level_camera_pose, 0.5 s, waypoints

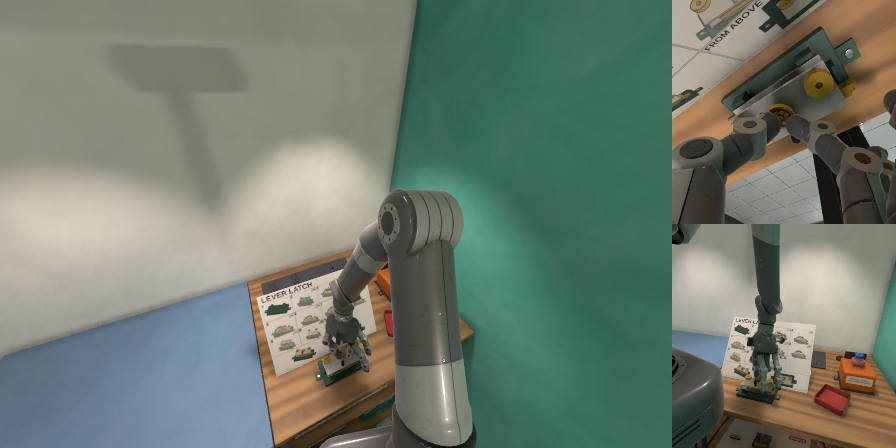R 17 815 404, -4 99 -15, 97 0 -24, 4, tips 0 -15 176, 30 95 176, 0 12 179, -30 95 176. Base. Camera 905, 0 56 83, 100 0 0
R504704351496599485597500476004t500500500i500500500m500500500r500500500 B500500500

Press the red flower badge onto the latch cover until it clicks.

R504707351496599484597500476000t500512495m500480491r500501500
